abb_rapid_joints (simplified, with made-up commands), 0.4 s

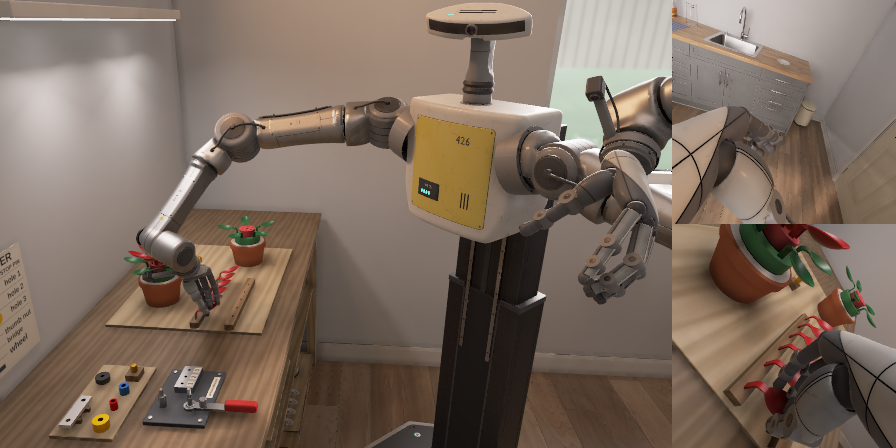R joints 71 56 -112 63 -80 81 -45, 527 -440 66, -21 22 -95, -53 -84 -8, 16, tips 15 31 136, 26 76 136, 6 48 125, -12 68 132. L joints 1 75 49 130 -113 100 -72, 457 452 547, 68 -37 -63, -37 -92 13, 104, tips 9 10 133, 25 -112 135, 6 -113 135, -11 -113 131. Torso joints 826. Base. Camera 986 729 785, -56 -74 -37, -80 60 2
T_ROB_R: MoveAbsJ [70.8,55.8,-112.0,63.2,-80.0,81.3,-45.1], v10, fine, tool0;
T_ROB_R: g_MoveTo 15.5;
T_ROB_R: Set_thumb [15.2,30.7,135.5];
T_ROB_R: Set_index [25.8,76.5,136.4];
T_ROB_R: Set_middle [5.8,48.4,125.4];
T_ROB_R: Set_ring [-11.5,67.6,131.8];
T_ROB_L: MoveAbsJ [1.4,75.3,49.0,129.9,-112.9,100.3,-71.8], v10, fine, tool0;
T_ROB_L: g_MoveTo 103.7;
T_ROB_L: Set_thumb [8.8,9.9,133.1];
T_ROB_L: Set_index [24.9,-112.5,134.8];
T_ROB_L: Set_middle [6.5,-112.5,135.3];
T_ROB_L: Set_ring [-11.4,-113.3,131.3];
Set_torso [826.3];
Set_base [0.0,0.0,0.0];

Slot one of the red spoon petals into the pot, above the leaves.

T_ROB_R: MoveAbsJ [73.1,58.3,-111.8,66.7,-80.2,83.1,-44.2], v80, fine, tool0;
T_ROB_R: g_MoveTo 0.5;
T_ROB_R: Set_thumb [16.0,36.8,134.5];
T_ROB_R: Set_index [25.3,74.2,135.8];
T_ROB_R: Set_middle [6.1,48.1,125.2];
T_ROB_R: Set_ring [-11.4,65.3,131.2];
T_ROB_L: MoveAbsJ [1.4,75.3,49.0,129.9,-112.9,100.4,-71.8], v10, fine, tool0;
Set_base [-0.1,0.1,0.0];
